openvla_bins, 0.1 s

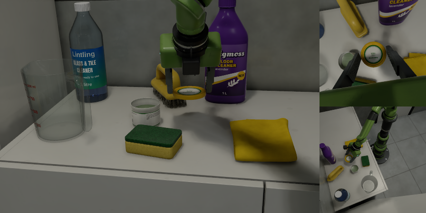R 63 -40 812, 5 58 81, 100 -3 -4, 70. Camera 348, -4 -93 -37

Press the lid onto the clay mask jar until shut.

112 127 129 124 126 126 150
